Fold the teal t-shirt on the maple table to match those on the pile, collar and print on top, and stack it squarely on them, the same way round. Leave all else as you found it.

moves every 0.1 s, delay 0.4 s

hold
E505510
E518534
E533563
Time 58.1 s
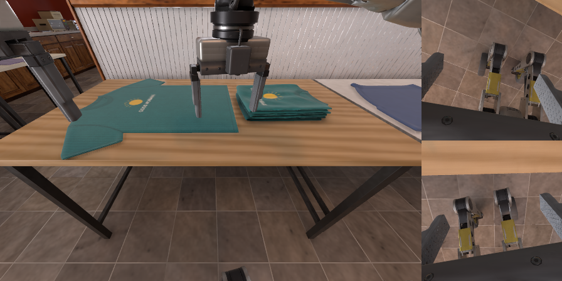C540 R508539319500600500598500520110e577496302 L434529293500600500598500520110e390486238 E488540

E543581
E541576
E528552
hold
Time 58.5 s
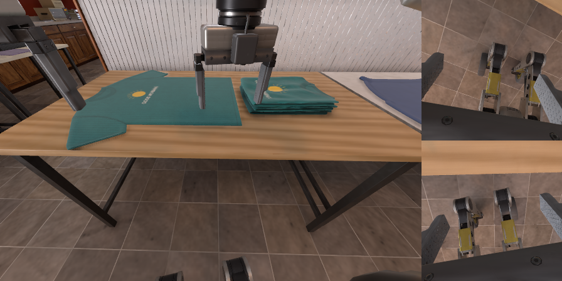C544 R512537319500600500599500516110e580495300 L437527297500600500599500516110e390485243 E490544

hold
hold
hold
hold
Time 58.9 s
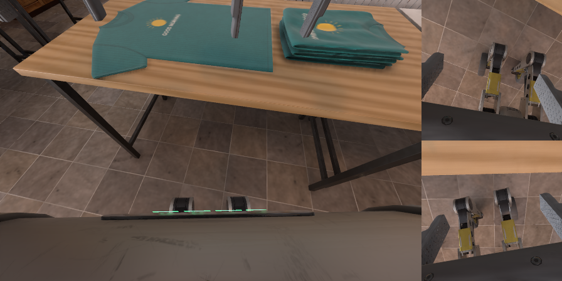C561 R526531320500600500600500500110e591489290 L449521310500600500600500501110e394479265 E499561

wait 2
R500497500e500497500 L500497500e500497500
R500491500e500491500 L500491500e500491500
R500484500e500484500 L500484500e500484500
R500478500e500479500 L500478500e500480500
R500474500e499477500 L500474500e501477500
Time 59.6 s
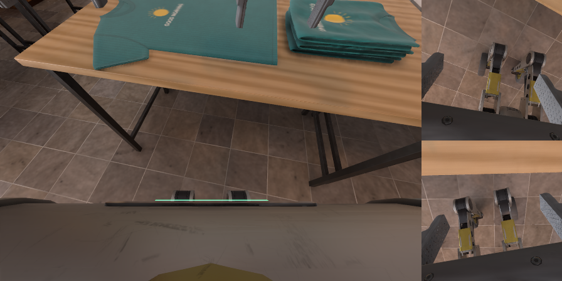C562 R527531320500600500600500499110e591489290 L449521311500600500600500500110e394479266 E500562

R500475500e499477500 L500475500e501477500
R500476500e500478500 L500476500e501478500
R500478500e500479500 L500478500e500479500
R500479500e500479500 L500480500e500479500
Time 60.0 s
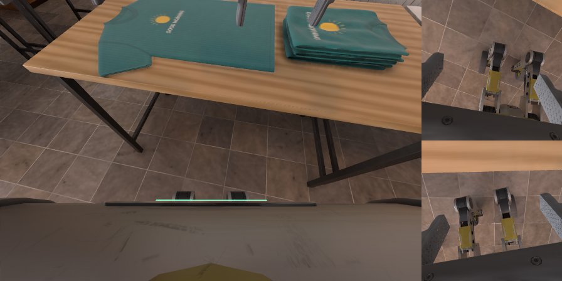C562 R527530320500600500600500499110e591490289 L449520311500600500600500500110e394480266 E500562

R500480500e500479500 L500480500e500479500
R500480500e500479500 L500480500e500479500
R500479500e500479500 L500479500e500479500
R500480500e500479500 L500480500e500479500
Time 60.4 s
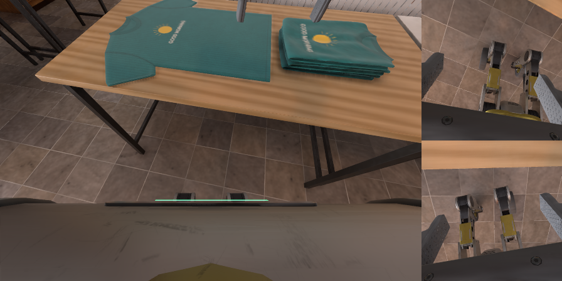C562 R527529320500600500600500499110e591489289 L449519311500600500600500500110e394479266 E500562

R500480500e500479500 L500480500e500479500
R500480500e500479500 L500480500e500479500
R500481500e500480500 L500480500e500480500
R500485500e501482501 L500484500e499482500
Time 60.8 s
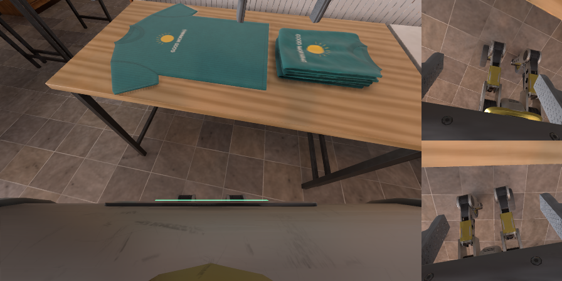C562 R527529320500600500600500499110e591489289 L449519311500600500600500500110e394479266 E500562

R500490500e501487501 L500491500e499486501
hold
R500500500
hold
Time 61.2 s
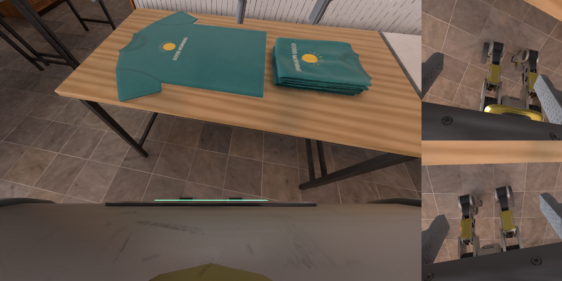C562 R527530320500600500600500499110e591489289 L449519311500600500600500500110e394479266 E500562

hold
hold
E500494
E500475
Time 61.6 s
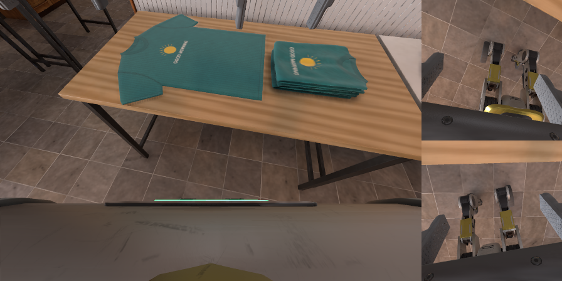C562 R527531320500600500600500499110e591489290 L449521311500600500600500500110e394479266 E500562

E500451
E500435
E500439
hold
hold
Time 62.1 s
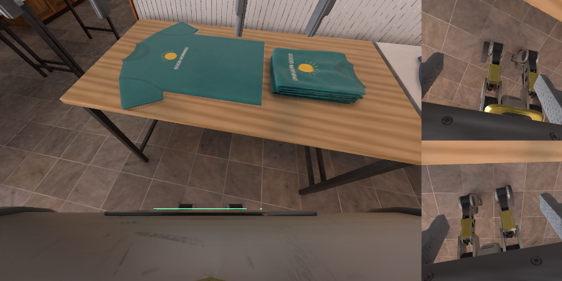C559 R527532319500600500600500499110e591490289 L449522310500600500600500500110e394480265 E500559

hold
hold
hold
hold
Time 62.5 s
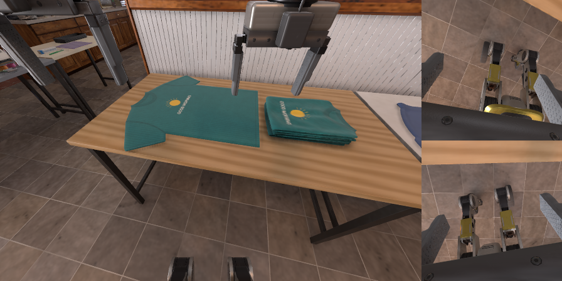C546 R527536316500600500600500499110e591494286 L449526307500600500600500500110e394484262 E500546

hold
B500500501
B500500507
B500500515
B500500525
B500500534
B500500543
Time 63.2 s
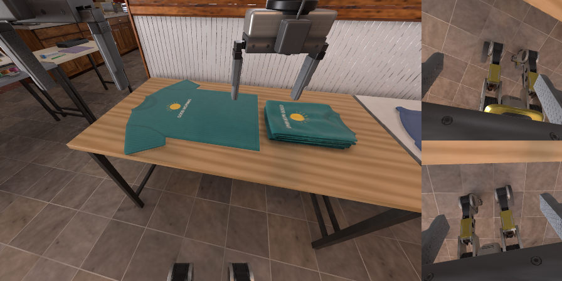C545 R527537316500600500600500499110e591494285 L449527306500600500600500500110e394484262 E500545

R499500500 B500500550
L499500499 B500500557
B500500563
B500500569
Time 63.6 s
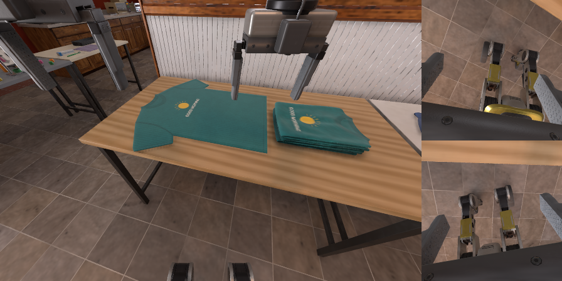C545 R527537316500600500600500499110e591494285 L449527306500600500600500500110e394484262 E500545

B500500573
B500500577
R499500500 B500500580
B500500581
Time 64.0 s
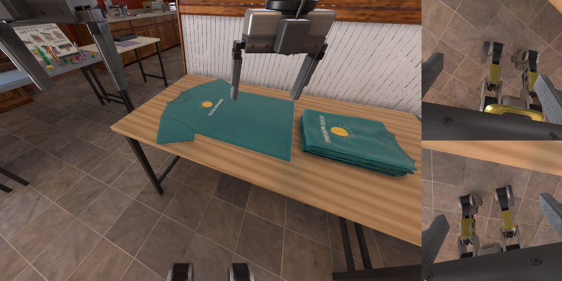C545 R527537316500600500600500499110e589494288 L449527306500600500600500500110e393484259 E500545

B500500581
B500500581
B500500579
B500500576
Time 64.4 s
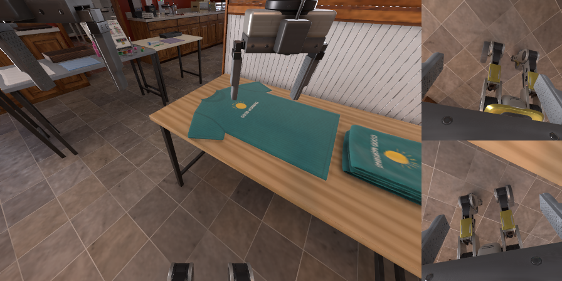C545 R527537316500600500600500499110e591494286 L449527306500600500600500500110e394484261 E500545

B500500573
B500500568
R501500500 B500500562
B500500555
